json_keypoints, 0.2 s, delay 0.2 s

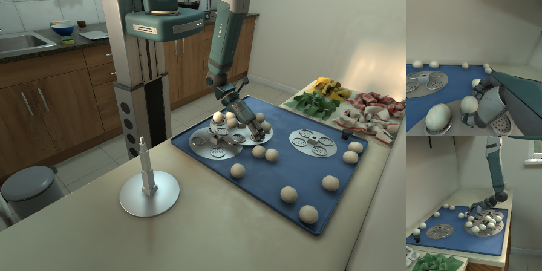R 535 -102 38, 49 29 -83, 65 -75 12, 42, tips 15 18 124, 21 75 125, 4 76 125. Base. Camera 701 -770 494, -40 70 -59, 85 52 3
{"arm": {"points": [477.1, -136.1, 137.0, 515.3, -78.4, 34.2, 555.7, -125.3, 41.8], "thumb": [15.1, 18.2, 124.1], "index": [20.7, 75.3, 125.4], "middle": [3.8, 75.6, 125.1]}, "base": [0.0, 0.0, 0.000]}

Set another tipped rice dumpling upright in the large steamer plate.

{"arm": {"points": [478.3, -136.0, 137.6, 519.1, -83.3, 34.7, 551.8, -120.6, 40.7], "thumb": [15.1, 22.2, 124.2], "index": [20.7, 69.2, 125.4], "middle": [3.8, 69.5, 125.2]}}
